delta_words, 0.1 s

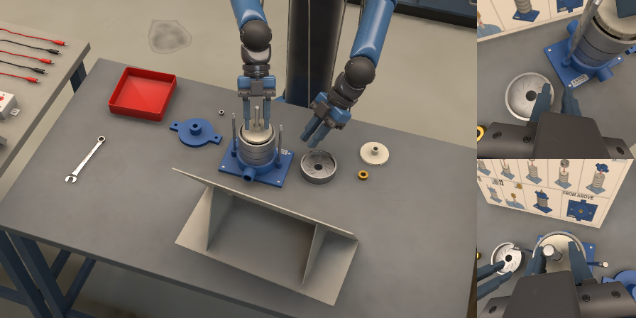R 28 1265 1089, 1 77 -64, -100 0 -1, 38. L 168 1343 1101, -54 77 -35, -55 0 84, 21. Base. Camera 1426, -1 79 61, 100 1 0

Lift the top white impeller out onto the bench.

R right 0 tipaway 0 close 38 L right 0 B500500500
